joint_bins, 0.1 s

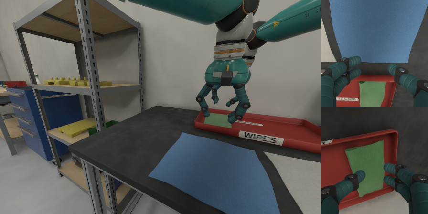R joints 99 51 -88 62 -81 62 151, 676 -220 138, 35 11 -93, 43 86 26, 30, tips 0 -24 145, 12 23 147, -12 23 146. L joints 110 14 -86 64 -84 74 138, 509 -134 134, 19 -8 -98, 42 91 0, 46, tips 0 32 146, 12 -31 147, -12 -31 146. Torso joints 480. Base. Head 5 15. Camera 201 8 234, 96 8 -26, 9 -100 0

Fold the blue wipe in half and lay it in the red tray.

129 128 127 130 129 131 130 77 128 124 128 128 132 128 128 132 128 128 130 128 133 129 129 132 106 128 132 128 128 124 128 128 124 128 128 128 128 128 128 128
